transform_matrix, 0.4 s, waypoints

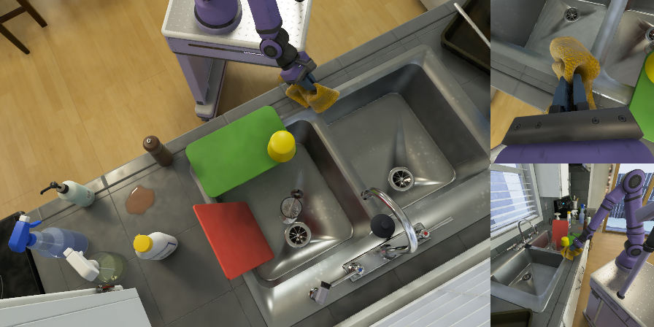R 562 324 291, 29 69 -66, 92 -38 1, 8. Camera 1155 278 1399, -26 -10 -96, -18 98 -5
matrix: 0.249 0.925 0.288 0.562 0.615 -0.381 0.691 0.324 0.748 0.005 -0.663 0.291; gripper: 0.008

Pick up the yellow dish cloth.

matrix: 0.333 0.861 0.385 0.604 0.568 -0.509 0.647 0.288 0.753 0.002 -0.658 0.375; gripper: 0.005
